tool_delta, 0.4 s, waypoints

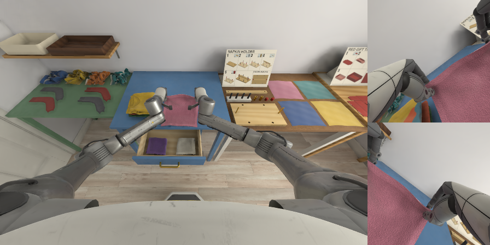R 87 590 636, -4 87 50, -8 -50 86, 0, tips 17 42 133, 18 58 134, 7 48 68, -11 47 60. L -125 591 637, 4 87 50, -8 50 -86, 0, tips 17 -43 134, 17 -59 135, 7 -48 67, -11 -47 60. Base. Head 0 54. Camera 1500, 0 81 58, 100 0 0

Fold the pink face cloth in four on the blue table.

R499502504500500500500t501513495i502487494m500499500r500500500 L500497503500500500500t501484494i503517493r500500500 B500500500
